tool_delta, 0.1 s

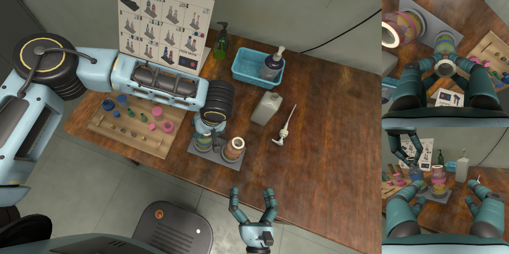R 179 579 52, 3 7 100, 100 1 -3, 81, tips 18 -49 131, 19 49 131, -19 49 131, -19 -49 131. L 52 549 239, -2 99 14, -99 0 -15, 8, tips 19 12 131, 19 -12 130, -19 -12 130, -19 12 130. Base. Camera 711, 1 91 41, 100 -1 0

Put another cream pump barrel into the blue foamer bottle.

R500500500t500500500i500500500m500500500r500500500 L500500502501506500492t500496499i501505498m501507497r501493497 B500500500
